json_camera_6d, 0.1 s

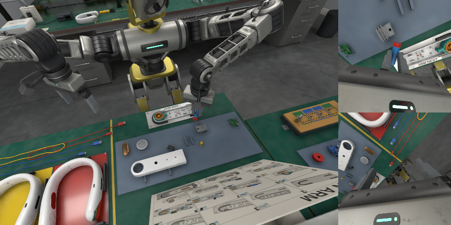R -297 -28 530, 6 63 77, -92 -26 29, 110. L 118 0 661, 7 64 77, -91 -27 30, 17. Base. Camera 1325, -6 -63 -77
{"right": {"position": [-0.297, -0.028, 0.530], "rotation": [-0.389, 0.729, -0.563, -0.919, -0.264, 0.293], "gripper": 0.110}, "left": {"position": [0.118, 0.000, 0.661], "rotation": [-0.402, 0.723, -0.562, -0.913, -0.272, 0.303], "gripper": 0.017}, "base": [0.000, 0.000, 0.000]}

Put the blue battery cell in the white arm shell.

{"right": {"position": [-0.296, -0.028, 0.531], "rotation": [-0.389, 0.729, -0.563, -0.919, -0.264, 0.293], "gripper": 0.110}, "left": {"position": [0.097, -0.015, 0.675], "rotation": [-0.715, 0.567, -0.409, -0.696, -0.524, 0.491], "gripper": 0.000}, "base": [0.000, 0.000, 0.000]}
